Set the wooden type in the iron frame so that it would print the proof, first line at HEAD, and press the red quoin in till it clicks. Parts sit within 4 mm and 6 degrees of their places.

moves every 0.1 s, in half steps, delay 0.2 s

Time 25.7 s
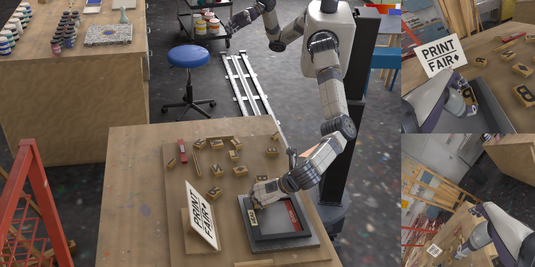C535 R542676723474514405411535530096t515488623i521606624m504606625r487607622l472604602e606730798 L547750512493593537599503511030t515485624i515425625m506455563r490457556l478458551e621713560

L501504502498500508500
hold
hold
hold
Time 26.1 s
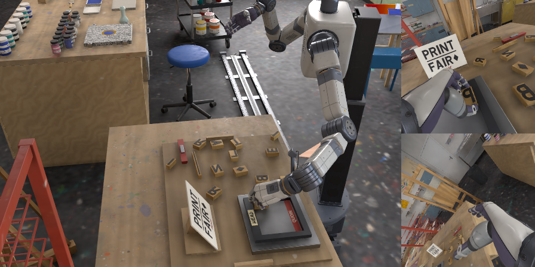C535 R542676723474514405411535530096t515488623i521606624m504606625r487607622l472604602e606730798 L547751513489593536599508511030t515485624i515425625m506455563r490457556l478458551e622716562

Lt500491499i501509498
L501498502t500497500i500503500
L501494502t500501500i500499500
L500490500t500503500i500497500
L500476500t500505500i500495500
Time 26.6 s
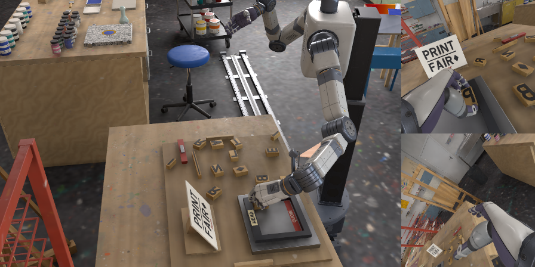C535 R542676723474514405411535530096t515488623i521606624m504606625r487607622l472604602e606730798 L547751513488593536599509511032t514486624i515425626m506455563r490457556l478458551e622716562

L500456500t500512500i500485500m500501505r500502504l500502504
L500428500t500508500i500488500m500502507r500501504l500501503
L497406502498498501500t501504500m500502507r500502507l500502505e511472484
L492386505493496504500m500500506
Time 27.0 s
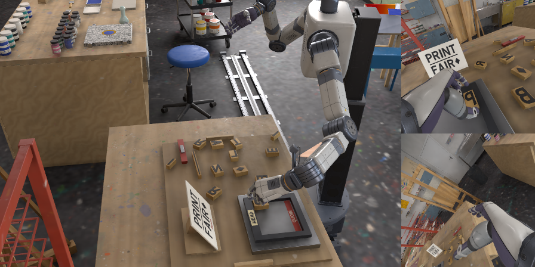C535 R542676723474514405411535530096t515488623i521606624m504606625r487607622l472604602e606730798 L548745513488593536599509511045t514495624i515414626m506456565r490458558l478459553e623715561

L484376512485490507500m500500505r500500503l500500502
L471380521473480514500r500500502l501500502
L455400533462468519500r500500502
L439436543454458517500
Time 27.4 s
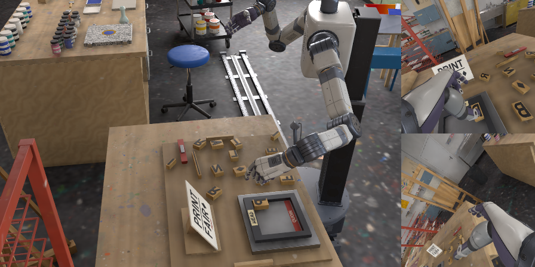C535 R542676723474514405411535530096t515488623i521606624m504606625r487607622l472604602e605730798 L545722514483594528598513515048t515496624i515410625m506457573r490459563l478460556e625710559

L423468550451452512500r500500502l500500502
L410504556453450496500
L405530555461450482500
L411550546472454470500
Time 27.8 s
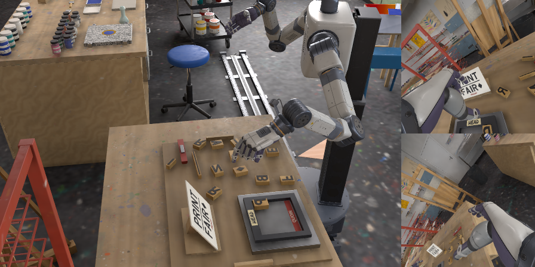C535 R542676723474514405411535530096t515488623i521606624m504606625r487607622l472604602e605730798 L532711521472596491589529536048t515496624i515410625m506457574r490459566l479461559e629715562

L422562537482458464500
L444560523488466465500
L465550512491478475500e437410475
L479544508496486482500e458412482
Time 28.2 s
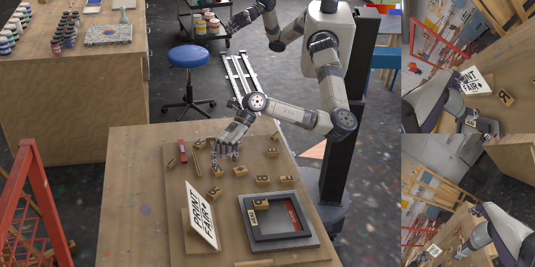C535 R542676723474514405411535530096t515488623i521606624m504606625r487607622l472604602e605730798 L515721529500595469580519557048t515496624i515410625m506457574r490459566l479461559e618704556

L482542509498490485500e451394486
L484540508498490485500
L483540506498490485500
L483552503498488485500e392336539
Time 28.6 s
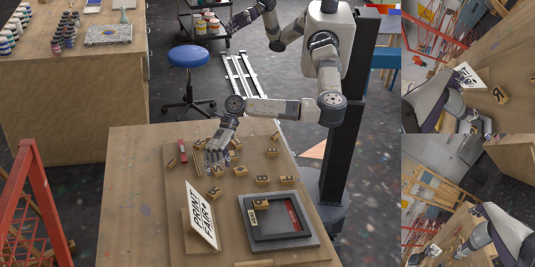C535 R542676723474514405411535530096t515488623i521606624m504606625r487607622l472604602e605730798 L511730530516593466576511564048t515496624i515410625m506457574r490459566l479461559e607685551

L483572506498490485500e376376561
L483580511500492488500e392448558
L488568507500496493500
L495544503
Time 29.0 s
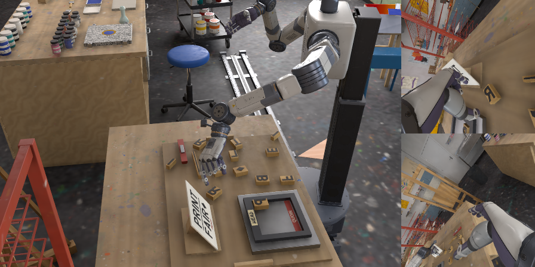C535 R542676723474514405411535530096t515488623i521606624m504606625r487607622l472604602e606729798 L509742531528590466572504569048t515496624i515410625m506457574r490459566l479461559e587656557

L500520500
hold
hold
hold
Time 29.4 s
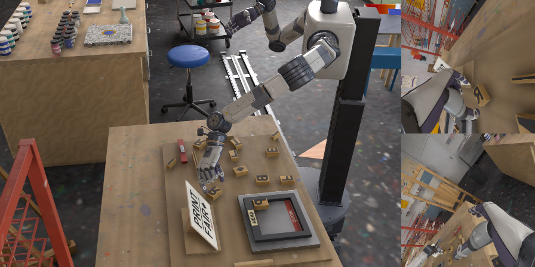C535 R542676722474514405411535530096t515488623i521606624m504606625r487607622l472604602e605730798 L508750532530589467571503570048t515496624i515410625m506457574r490459566l479461559e577655563

L500510500t500495500i501504500
L502520499
L500526500i500504500
L500526500t500496500i500505500
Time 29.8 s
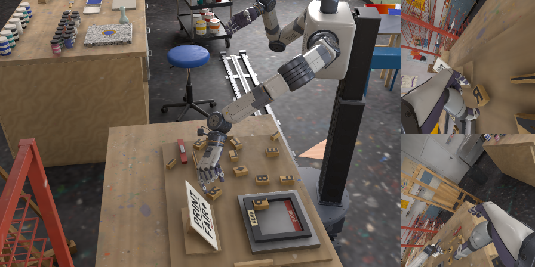C535 R542676723474514405411535530096t515488623i521606624m504606625r487607622l472604602e605730798 L508751532530589467571503570044t515494624i515412625m506457574r490459566l479461559e577656563

L501526502t500496500
L500522500t500496500i500505500
L500512500t500496500i500505500
Li500505500
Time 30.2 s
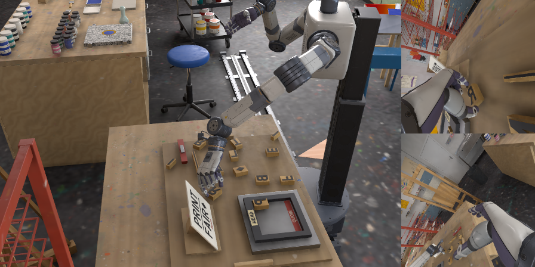C535 R542676723474514405411535530096t515488623i521606624m504606625r487607622l472604602e605730798 L508756532530589467571503570037t515489624i515418625m506457574r490459566l479461559e574658564

Lt500497500i500505500
Lt500496500i500505500
Lt499500500i500501500
Lt500496499i500504499m500500499r500500499
Lt501491499i501509499m500500497r500500497l500500498
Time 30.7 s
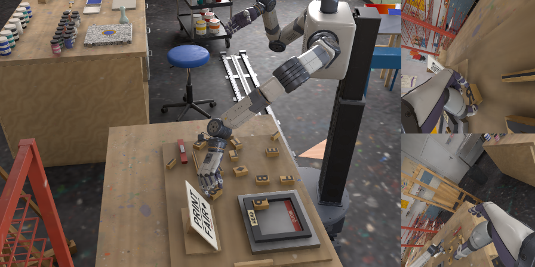C535 R542676723474514405411535530096t515488623i521606624m504606625r487607622l472604602e605730798 L508757532530589466571503570031t515486624i515423626m506457574r490459566l479461559e573658564

L500490500t501488498i501511498l501500497
L500472500t501489499m500500497r500500497
L500444500t501487499i501512498m500500497r500500497l501499498
L503418498m500500497r500500497l500500498
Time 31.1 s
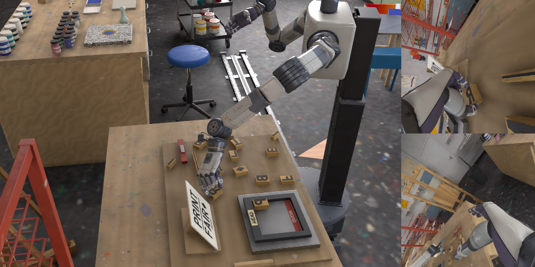C535 R542676723474514405411535530096t515488623i521606624m504606625r487607622l472604602e605730798 L508756532530589466571503570030t515485624i515424625m506457572r490459564l479461558e574658564

L508400495500502500500m500500497r500500497l500500498
L513388490500504500500m500500497r500500497l500500498
L519398486500508500500
L524424482501512497500m500500497r500499497l500499498e570500473
